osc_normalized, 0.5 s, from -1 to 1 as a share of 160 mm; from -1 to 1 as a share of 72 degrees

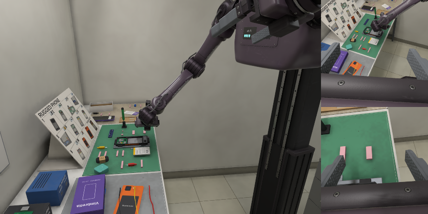R 384 -465 74, -21 -78 -59, -97 26 0, 98. L 349 166 558, 15 -88 -45, -99 -11 -13, 110. Base. Camera 669 556 562, -32 -89 -34, -94 34 0

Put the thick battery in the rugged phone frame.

[0.013, 0.025, 0.007, -0.004, 0.002, 0.000, -0.78, 0.020, 0.039, -0.010, -0.002, 0.001, 0.000, -1.00, 0.287, 0.627, 0.002]
